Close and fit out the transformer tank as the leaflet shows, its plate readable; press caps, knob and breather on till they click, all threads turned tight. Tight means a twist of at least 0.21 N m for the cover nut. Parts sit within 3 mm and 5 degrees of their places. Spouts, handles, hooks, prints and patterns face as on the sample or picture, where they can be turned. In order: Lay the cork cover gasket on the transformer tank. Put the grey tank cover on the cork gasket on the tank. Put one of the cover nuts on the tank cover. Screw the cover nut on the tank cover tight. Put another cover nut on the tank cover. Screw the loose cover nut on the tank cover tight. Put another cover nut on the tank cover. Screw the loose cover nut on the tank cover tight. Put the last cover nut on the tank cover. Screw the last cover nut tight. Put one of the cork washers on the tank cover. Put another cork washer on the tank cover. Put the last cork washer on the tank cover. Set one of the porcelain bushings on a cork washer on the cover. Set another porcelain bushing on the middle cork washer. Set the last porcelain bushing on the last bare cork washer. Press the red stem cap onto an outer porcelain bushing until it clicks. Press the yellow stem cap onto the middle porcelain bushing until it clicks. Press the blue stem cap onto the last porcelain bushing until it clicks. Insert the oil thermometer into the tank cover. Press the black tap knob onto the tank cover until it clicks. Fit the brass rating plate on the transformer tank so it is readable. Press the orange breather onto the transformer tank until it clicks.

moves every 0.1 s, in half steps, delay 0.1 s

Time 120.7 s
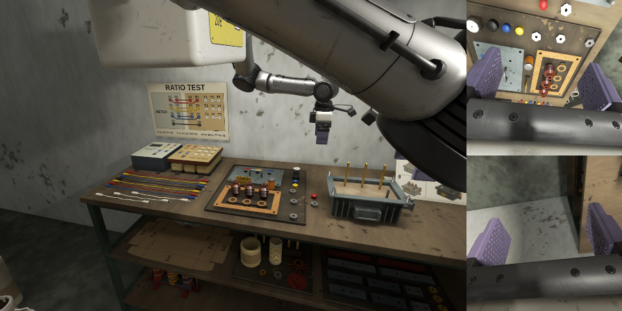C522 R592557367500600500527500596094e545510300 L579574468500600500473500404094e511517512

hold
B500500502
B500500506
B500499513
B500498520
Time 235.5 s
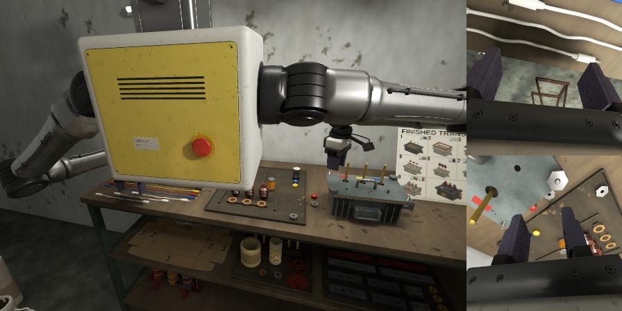C522 R582593442501600500442500418041e624529375 L382629474500600500598500478094e342572404

R424526485499404501500e496522534
R426530486499404501500e492526541
R427536488500402500500e491532543
R431542486500402500500e486536544
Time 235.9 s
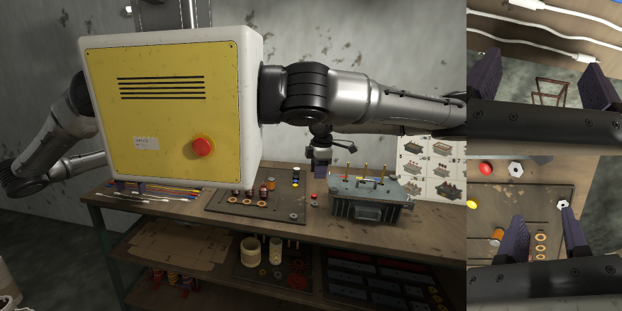C522 R566600439501600500512500401041e623536383 L382629474500600500598500478094e342572404

R437550486499404501500e485536543
R444556490499404501500
R453564492501404501500
R461568492501404501500
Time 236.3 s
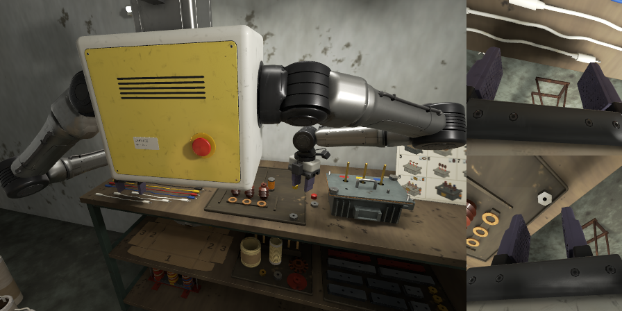C522 R553612436500600500575500434041e619544392 L382629474500600500598500478094e342572404

R474570493500408500500
R486566498500418500500
R493552499500440500500
R496534499500464500500
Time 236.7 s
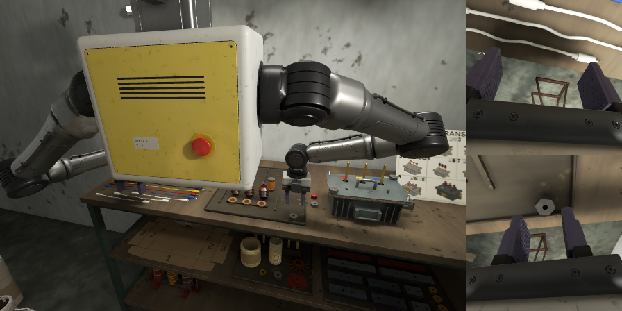C522 R549626435500600500599500487041e615550397 L382629474500600500598500478094e342572404

R499516499500482500500
hold
hold
hold
R499514501500498500500
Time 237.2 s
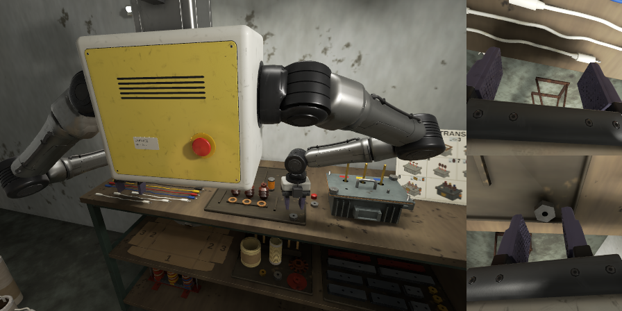C522 R549628435500600500600500495041e615551398 L382629474500600500598500478094e342572404

R499528504
R499538501501496501500
R499542501
R500536500
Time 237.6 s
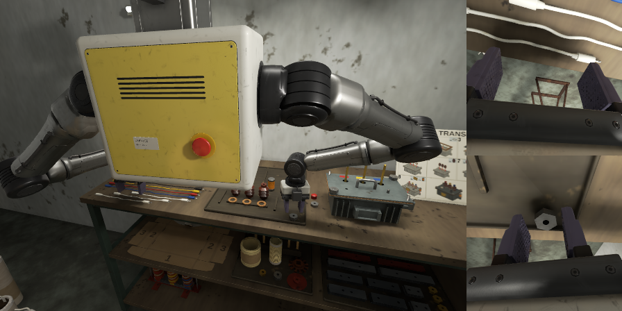C522 R549635436500600500600500497041e613554399 L382629474500600500598500478094e342572404

R500524500e493506510
R500512500e498500509
Re499500501
hold
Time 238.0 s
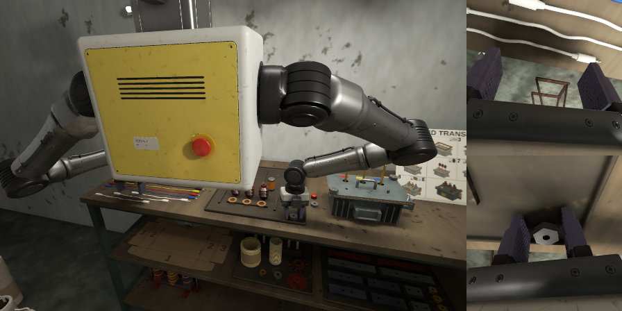C522 R549639436500600501600500497041e612555400 L382629474500600500598500478094e342572404

R501500499500500500460
hold
hold
hold
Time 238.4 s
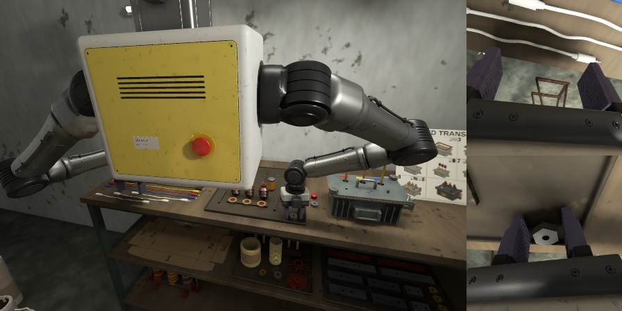C522 R549639436500600501600500497041e612555399 L382629474500600500598500478094e342572404

hold
hold
hold
hold
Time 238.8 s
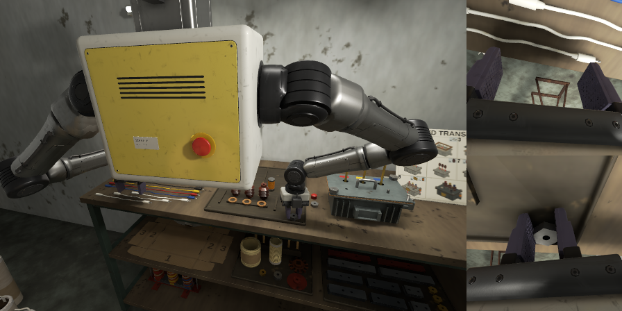C522 R549639436500600501600500497027e612555399 L382629474500600500598500478094e342572404

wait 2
R499484501
R500464500
R504440501
R510422501
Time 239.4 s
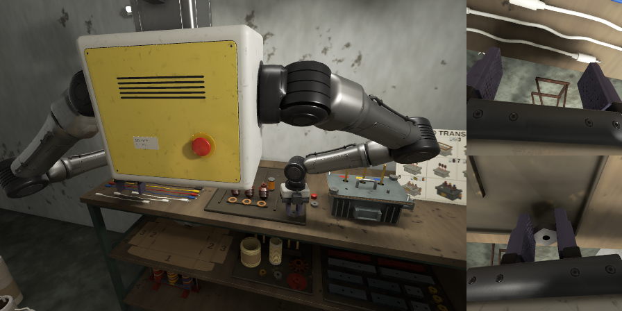C522 R549629436500600501600500497027e614551399 L382629474500600500598500478094e342572404

R521408498
R536406493
R558418490499506499500
R575432490499514499500
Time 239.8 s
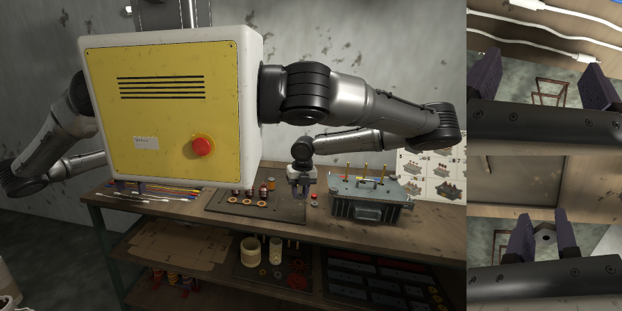C522 R559610434500600500600500494027e620539390 L382629474500600500598500478094e342572403

R589446489500516500500
R596460487500516500500
R600474486500518500500
R601480487500518500500
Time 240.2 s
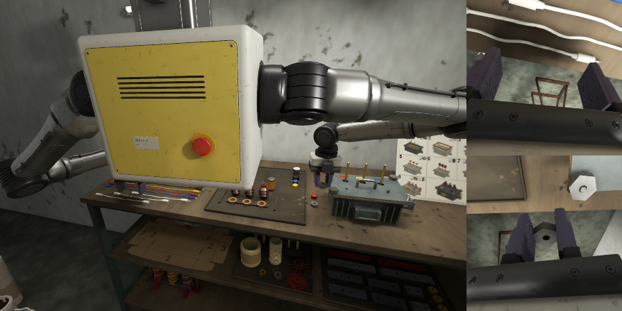C522 R580602431500600501598500481027e625527372 L382629474500600500598500478094e342572403

R604486487500516500500
R606492486500516500500
R606496486499516499500
R604500487500516497500
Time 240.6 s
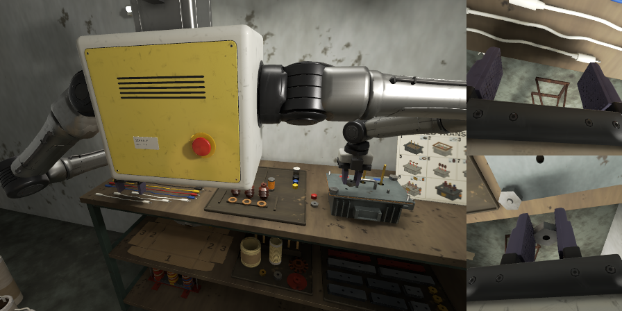C522 R603601429500600500595500469027e624521359 L382629474500600500598500478094e342572403

R604500487501516499500
R606498486500516500500
R606498486500518500500
R603500486501518499500
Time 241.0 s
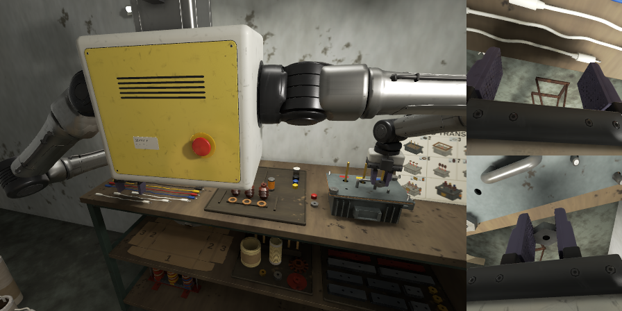C522 R623600426500600500591500459027e624518353 L382629474500600500598500478094e342572403

R600500486501516499500
R589502489500514500500
R561514493499510499500
R530524497
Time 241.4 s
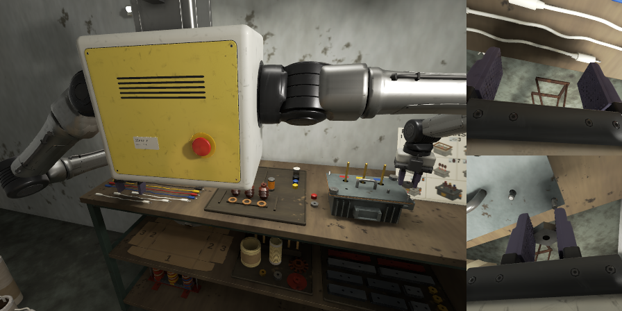C522 R641602424500600501586500450027e624518353 L382629474500600500598500478094e342572403

R507520498500502500500
hold
hold
hold
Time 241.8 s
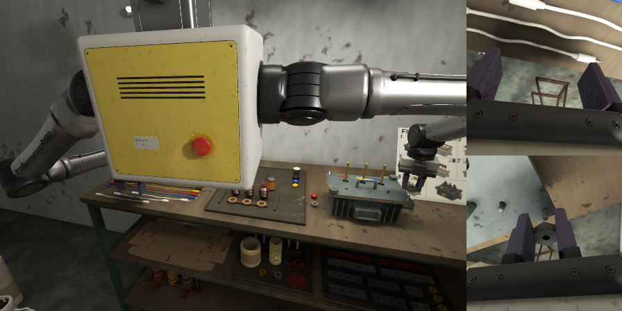C522 R642604423500600501586500449027e624518354 L382629474500600500598500478094e342572404

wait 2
R500502500
R500506500
R499510501499500499500
R500512503
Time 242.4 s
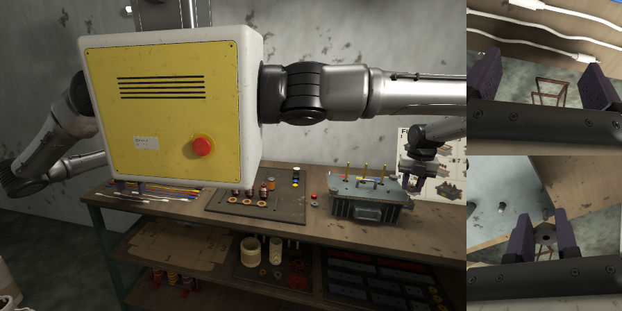C522 R642605423500600500586500449027e624519355 L382629474500600500598500478094e342572404

R501512501
R501512499
R500510500
R500510500
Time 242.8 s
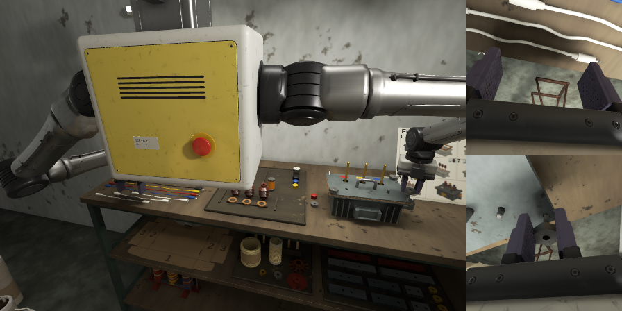C522 R642608424501600500586500449027e624520356 L382629474500600500598500478094e342572404

R500510500
R500512500
R500512500
R500510500
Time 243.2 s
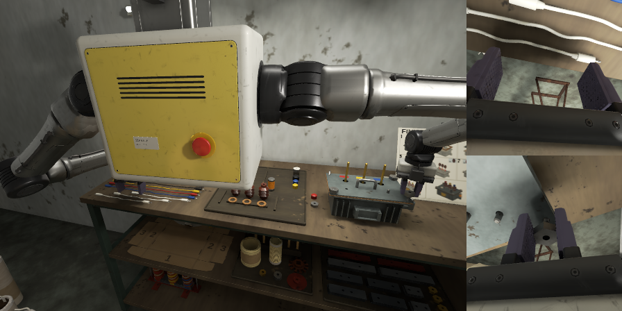C522 R642610424501600500586499449027e624521357 L382629474500600500598500478094e342572404

R500510500
R500510500
R500508500
R500500500
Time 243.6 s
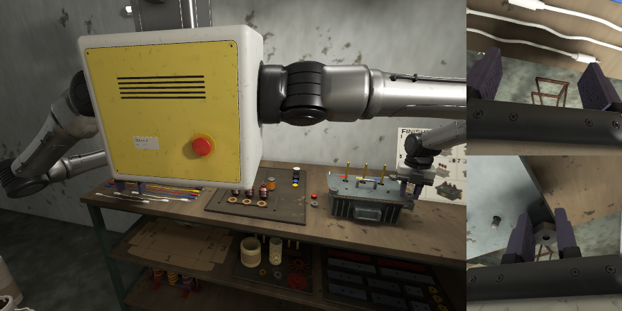C522 R642612424501600500586500449027e624521357 L382629474500600500598500478094e342572404

hold
hold
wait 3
R500500500500500500510
hold
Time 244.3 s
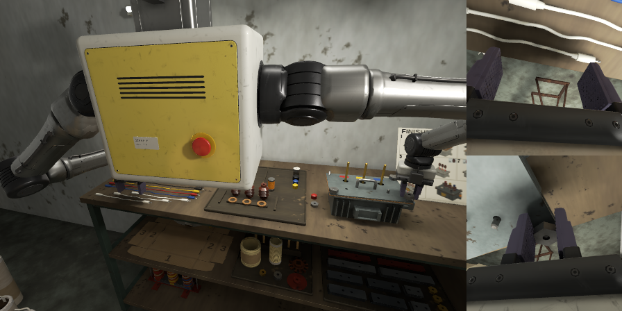C522 R642612424501600500586500449027e624521357 L382629474500600500598500478094e342572404

hold
hold
hold
hold
R497500497
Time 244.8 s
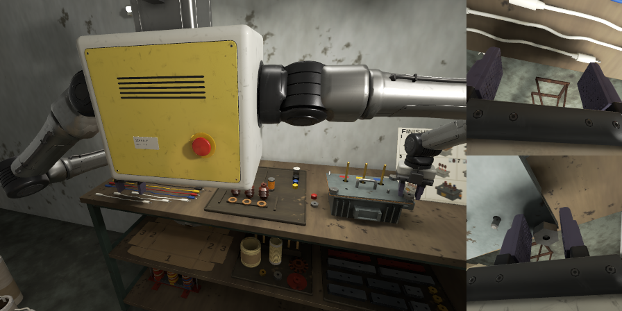C522 R642612424501600500586500449037e624521357 L382629474500600500598500478094e342572404

R494502495
R494502492
R494502492
R495500493
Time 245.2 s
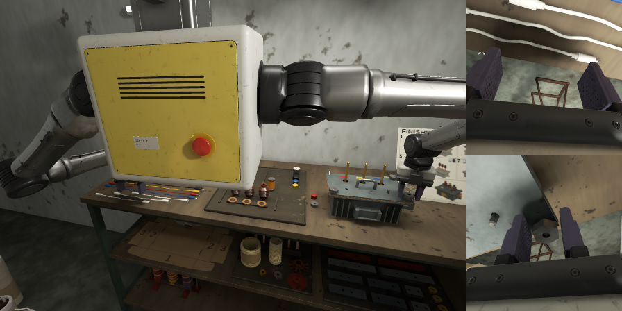C522 R641612422501600500586500449037e624520356 L382629474500600500598500478094e342572404

R495500493500500500463
hold
hold
hold
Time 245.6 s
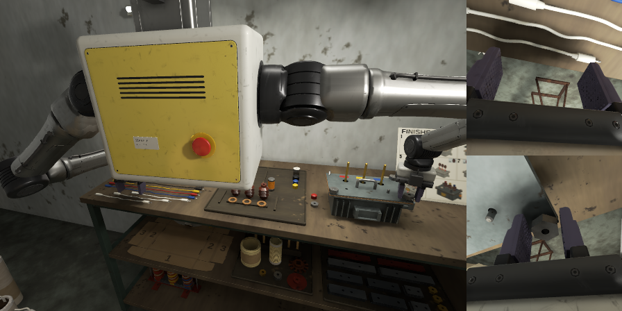C522 R641612421501600500586500449032e624520356 L382629474500600500598500478094e342572403

hold
R499500501
hold
hold
R499500501501548501500
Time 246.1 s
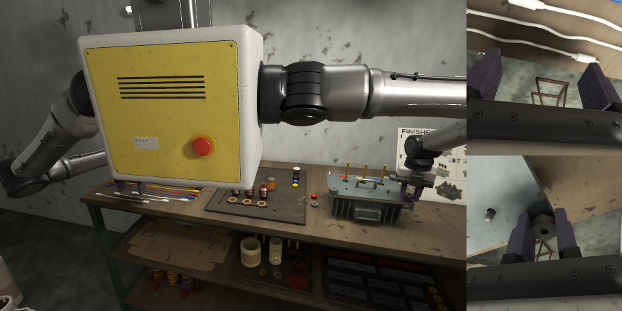C522 R641612421501600500584499445027e624520356 L382629474500600500598500478094e342572404

R499500501501596501500
R499500501500614500500
R499500501500614500500
R499500501501614501500
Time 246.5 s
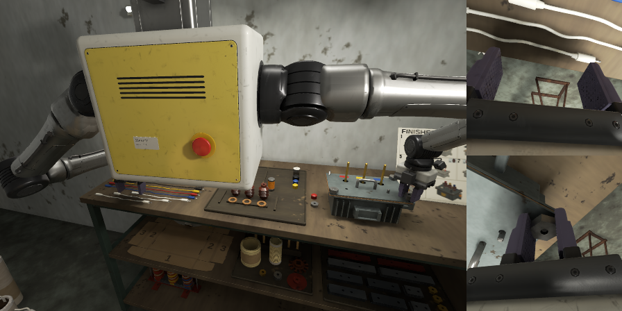C522 R641612421501600500515500401027e624520356 L382629474500600500598500478094e342572404

R499500501501616501500
R499500501500616500500
R499500501500616500500
R499500501501616501500
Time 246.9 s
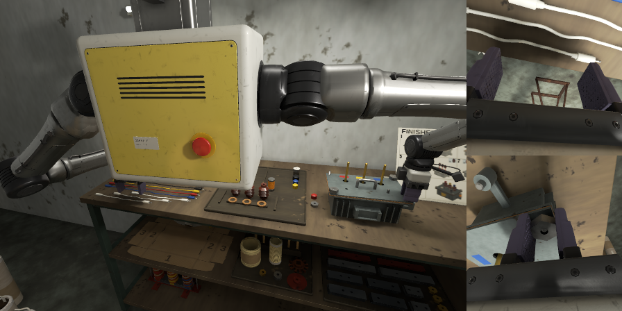C522 R641612421500600499443500418027e624520356 L382629474500600500598500478094e342572404

R499500501500614500500
R499500501500614500500
R499500501501616499500
R499500501500616500500
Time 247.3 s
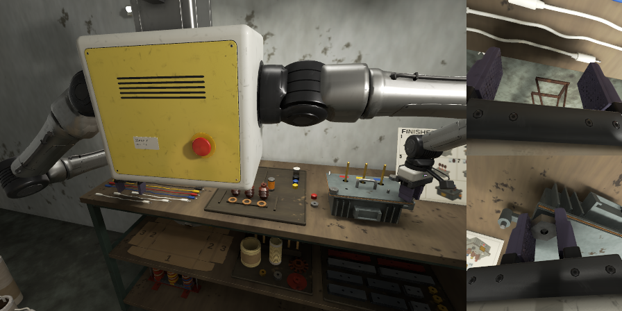C522 R641612421500600500401500490027e624520356 L382629474500600500598500478094e342572404

R499500501500614500500
R500500503501614499500
R500500503500616500500
R500500503500616500500
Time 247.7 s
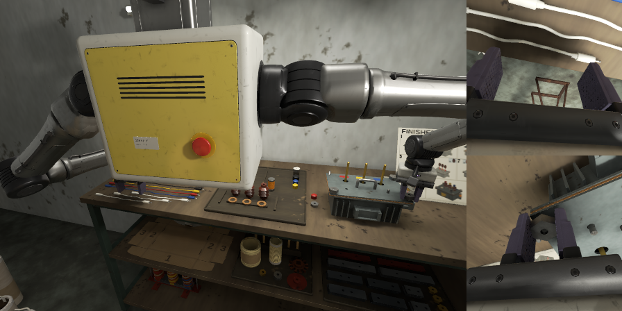C522 R641612421499600500435500576027e624520356 L382629474500600500598500478094e342572404

R500500503500616500500
R500500503500616500500
R500500503499616499500
R500498500500614500500
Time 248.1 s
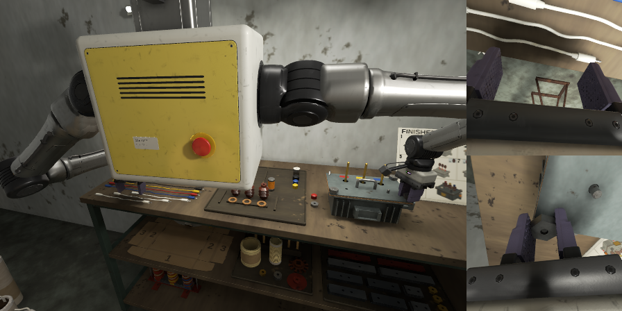C522 R641612421500600500505500600027e624520356 L382629474500600500598500478094e342572404

R500498500500614500500
R500498500500616500500
R500498500500616500500
R499498501500616500500
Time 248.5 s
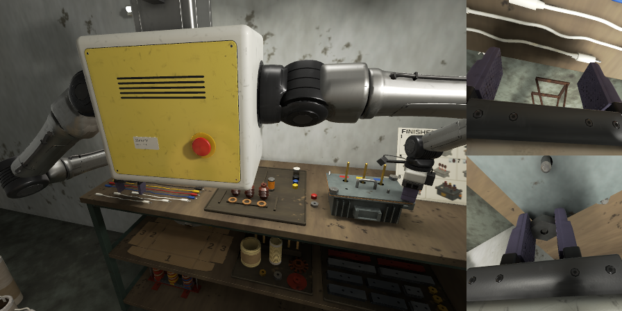C522 R641612421500600500585500552027e624520356 L382629474500600500598500478094e342572403

R499498501500608500510
R500498500499572501500
R500498500499534501500
R500498500500512500500
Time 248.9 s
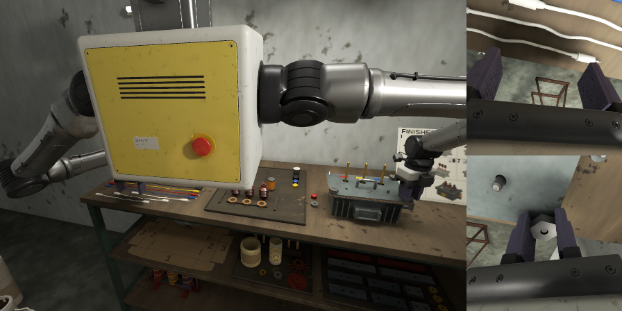C522 R641612421500600500600500510035e624520356 L382629474500600500598500478094e342572403

hold
hold
hold
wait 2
R500500500500452500500
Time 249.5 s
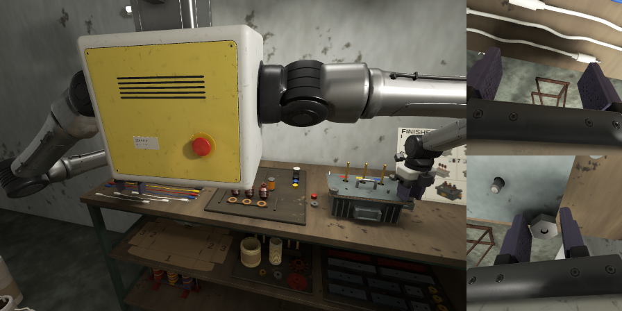C522 R641612421500600500600500509037e624520356 L382629474500600500598500478094e342572404

R500502500500404500500
R500502500500386500500
R500500500500386500500
R500500500500384500500
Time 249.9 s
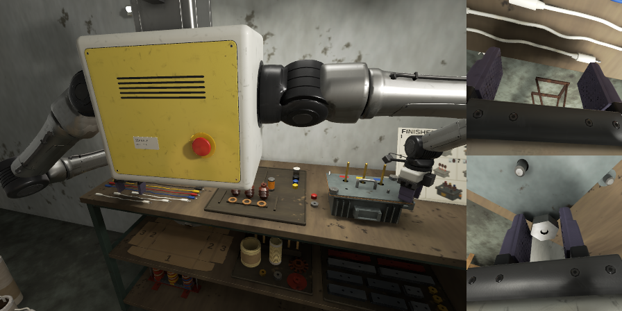C522 R641613421500600500572500569037e624520356 L382629474500600500598500478094e342572404

R501500499500384500500
R500500500500384500500
R500500500500386500500
R500500500500384500500
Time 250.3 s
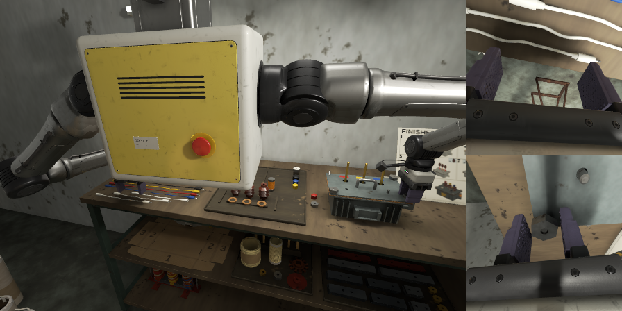C522 R641613421500600500484500599037e624520356 L382629474500600500598500478094e342572404

R500500500500384500500
R500500500500386500500
R500500500500386500500
R500500500500384500500
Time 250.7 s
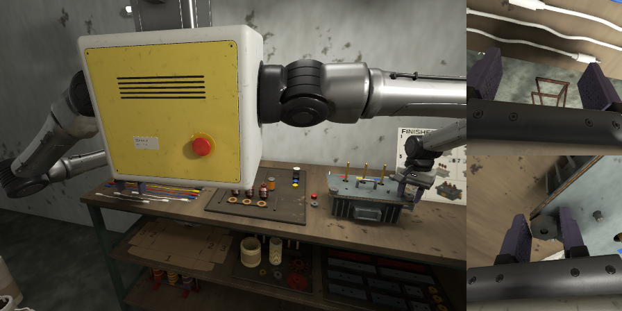C522 R641613421500600500420500561037e624520356 L382629474500600500598500478094e342572404

R500500500500384500500
R500500500500386500500
R500500500500386500500
R500500500500384500500
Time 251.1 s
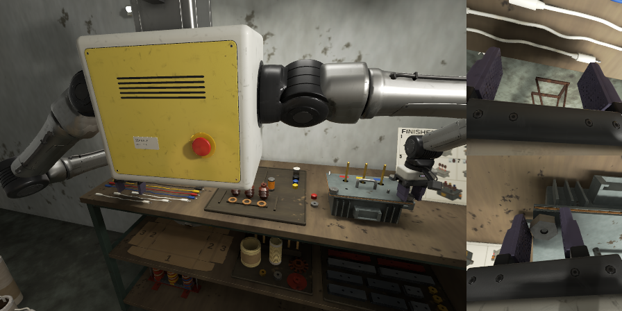C522 R641613421500600500402500479037e624520356 L382629474500600500598500478094e342572404

R500500500500384500500
R500500500500384500500
R500500500500384500500
R500500500500384500500
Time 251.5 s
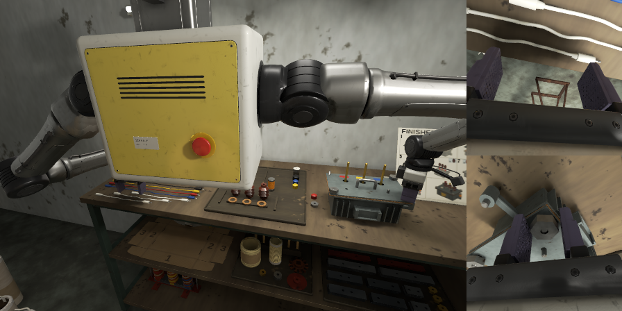C522 R641613421500600500453500412037e624520356 L382629474500600500598500478094e342572404

R500500500500386500500
R500500500500386500500
R500500500500392500463
R500500500500426500500
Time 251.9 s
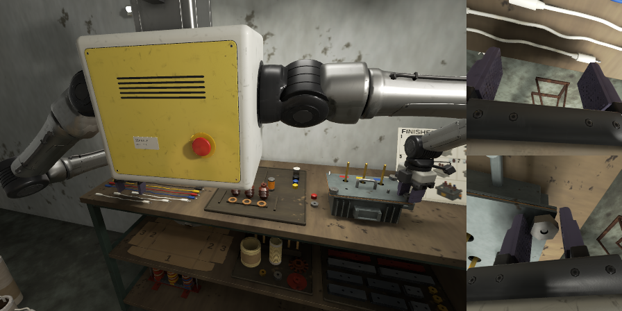C522 R641613421500600499535499406037e624520356 L382629474500600500598500478094e342572404

R500500500500464500500
hold
hold
hold
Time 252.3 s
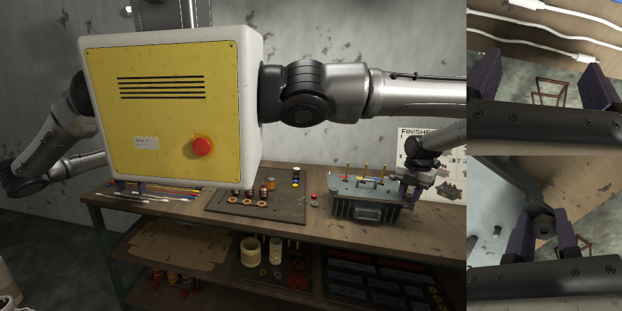C522 R641613421500600500558499418027e624520356 L382629474500600500598500478094e342572404

hold
hold
R500500500500548500500
R500500500500596500500
R500500500500614500500
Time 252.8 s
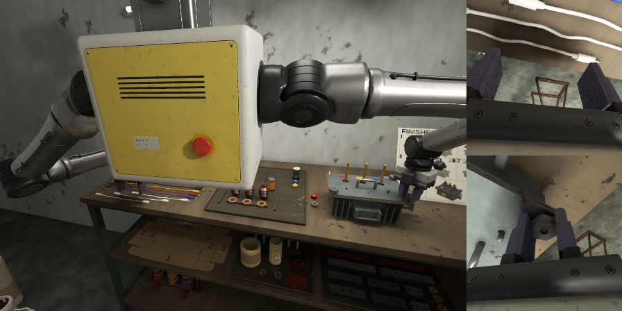C522 R641613421500600500526500404027e624520356 L382629474500600500598500478094e342572403

R500500500500614500500
R500500500500616500500
R500500500500616500500
R500500500500616500500
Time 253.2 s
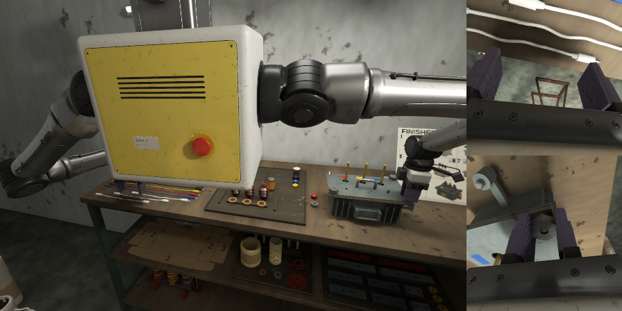C522 R641613421500600500444500417027e624520356 L382629474500600500598500478094e342572404

R500500500500614500500
R500500500500616500500
R500500500500616500500
R500500500500616500500
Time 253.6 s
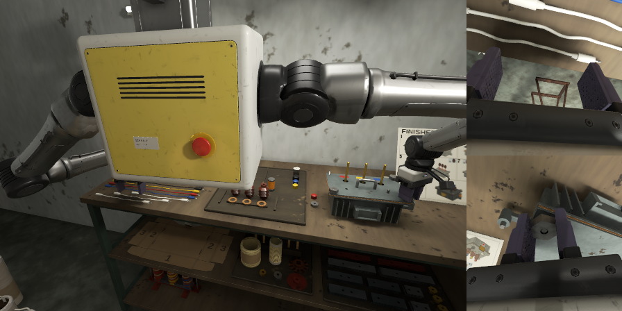C522 R641613421500600500401500489027e624520356 L382629474500600500598500478094e342572404

R500500500500616500500
R500500500500616500500
R500500500500614500500
R500500500500614500500
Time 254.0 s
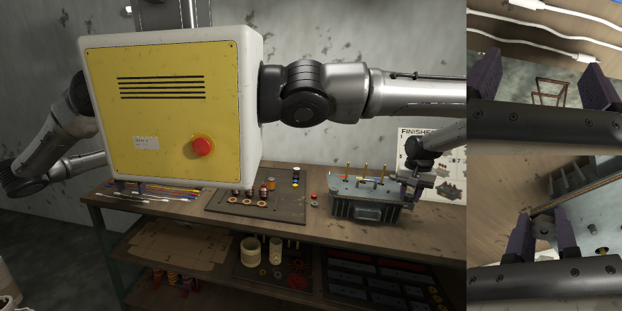C522 R641613421500600500427500568027e624520356 L382629474500600500598500478094e342572404

R500500500500616500500
R500500500500616500500
R500498500500616500500
R500498500500616500500
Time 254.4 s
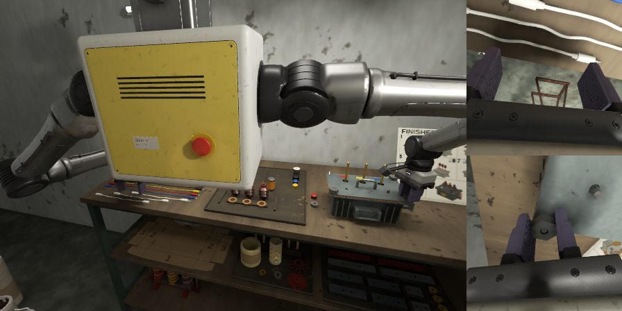C522 R641613421500600500505500600027e624520356 L382629474500600500598500478094e342572404

R500498500500616500500
R500498500500616500500
R500498500500616500500
R500498500500616500500
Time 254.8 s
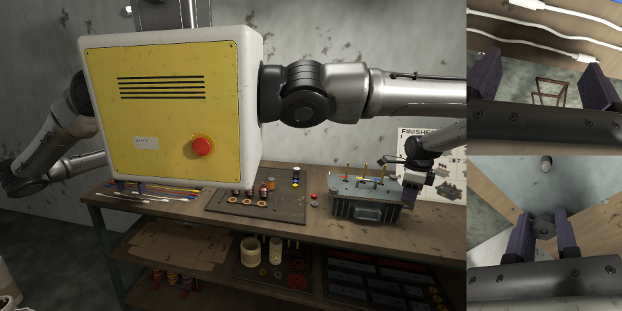C522 R641613421500600500579500561027e624520356 L382629474500600500598500478094e342572404

R500498500500608500510
R500498500500574500500
R500498500500534500500
R500498500500512500500
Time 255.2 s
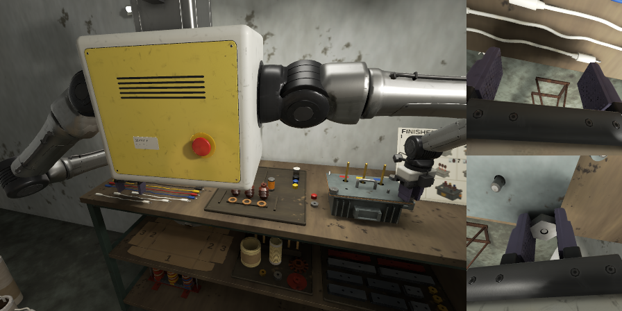C522 R641613421500600500600500509037e624520356 L382629474500600500598500478094e342572403

hold
hold
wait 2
R500500500500452500500
R500502500500404500500
